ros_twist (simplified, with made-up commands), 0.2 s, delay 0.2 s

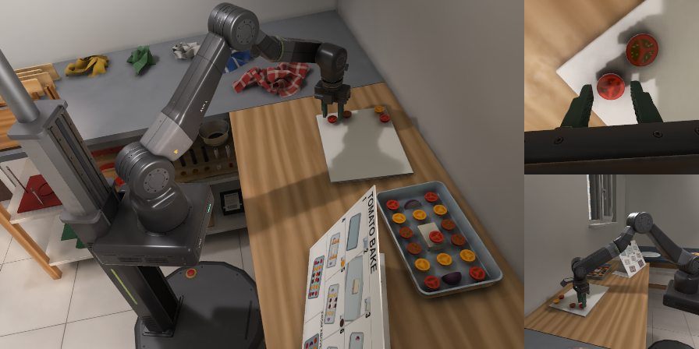R 547 449 45, 0 0 -100, 93 -37 0, 44. Base. Camera 540 -705 938, -17 69 -71, 99 11 -13

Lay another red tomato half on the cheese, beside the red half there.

twist: {linear: {x: 0.002, y: -0.002, z: -0.005}, angular: {x: 0.00, y: 0.00, z: 0.00}}
gripper: {position: 0.044}
cmd_vel: {linear: {x: 0.000, y: 0.000}, angular: {z: 0.00}}
